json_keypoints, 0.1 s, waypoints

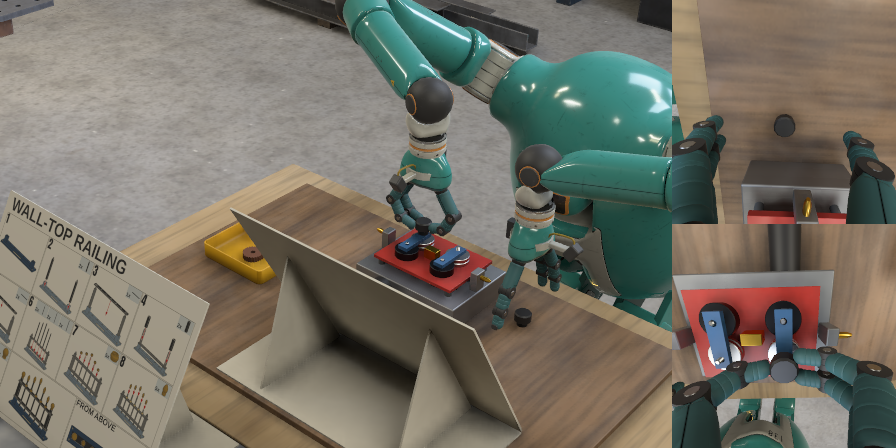R 449 -34 109, -2 0 -100, 17 -99 -1, 21, tips 0 -21 130, 12 17 131, -12 17 131. L 414 164 59, 1 1 -100, 99 15 1, 126, tips 0 75 146, 12 -74 147, -12 -74 147. Base. Camera 1591 1067 1082, -56 -65 -52, -76 65 1
{"right": {"points": [450.5, -34.6, 229.0, 445.2, -13.9, 109.1, 452.1, -54.6, 108.9], "thumb": [0.0, -21.2, 129.6], "index": [11.5, 16.9, 130.7], "middle": [-11.5, 17.5, 130.6]}, "left": {"points": [413.7, 162.4, 179.3, 486.6, 175.3, 59.9, 342.2, 152.9, 58.8], "thumb": [0.0, 75.3, 145.6], "index": [11.5, -73.9, 147.0], "middle": [-11.5, -73.6, 147.0]}, "base": [0.0, 0.0, 0.000]}

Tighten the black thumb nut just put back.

{"right": {"points": [449.6, -35.7, 226.8, 438.8, -15.0, 107.0, 456.3, -56.6, 106.7], "thumb": [0.0, -23.4, 129.5], "index": [11.5, 20.0, 130.6], "middle": [-11.5, 20.7, 130.5]}, "left": {"points": [414.4, 162.4, 180.0, 486.9, 175.5, 60.4, 342.6, 153.0, 59.6], "thumb": [0.0, 75.2, 145.6], "index": [11.5, -72.6, 147.2], "middle": [-11.5, -72.9, 147.1]}}
